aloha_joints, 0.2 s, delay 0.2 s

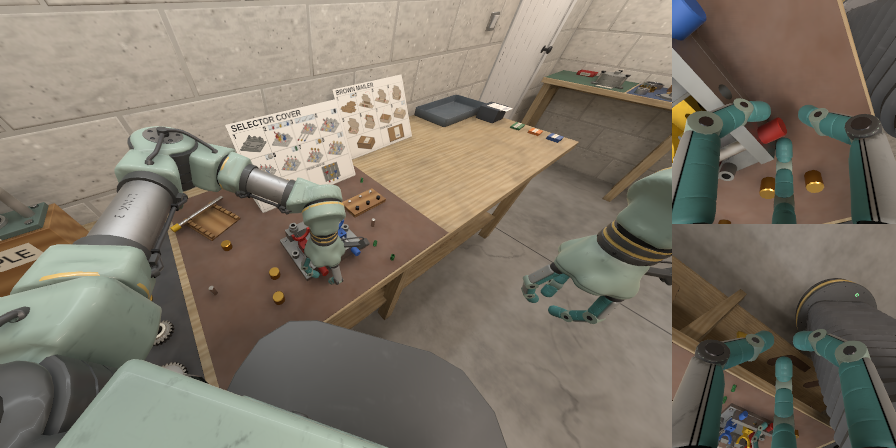R joints 107 64 -97 128 -116 112 55, 375 -301 992, 0 0 -100, -88 47 0, 23, tips 0 -20 147, 16 10 146, -16 9 146. L joints 93 33 -109 121 -123 88 -68, 401 127 858, 0 0 -100, -64 -76 0, 35, tips 0 25 146, 25 -9 145, -23 -13 146. Torso joints 344. Base. Head 15 46. Camera 101 19 1379, 67 18 -72, 26 -97 0
[1.623, 0.581, -1.898, 2.114, -2.145, 1.541, -1.180, 0.25, 0.000, 0.025, 0.146, 0.025, -0.009, 0.145, -0.023, -0.013, 0.146, 1.862, 1.122, -1.701, 2.225, -2.030, 1.949, 0.955, 0.16, 0.000, -0.020, 0.147, 0.016, 0.010, 0.146, -0.016, 0.009, 0.146, 0.344, 0.000, 0.000, 0.000, 0.263, 0.806]

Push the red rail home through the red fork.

[1.720, 0.624, -1.816, 2.137, -2.053, 1.647, -1.035, 0.34, 0.000, 0.027, 0.147, 0.034, -0.026, 0.148, -0.023, -0.013, 0.147, 1.862, 1.123, -1.701, 2.227, -2.030, 1.949, 0.956, 0.16, 0.000, -0.021, 0.147, 0.017, 0.009, 0.146, -0.016, 0.010, 0.146, 0.344, 0.000, 0.000, 0.000, 0.263, 0.806]
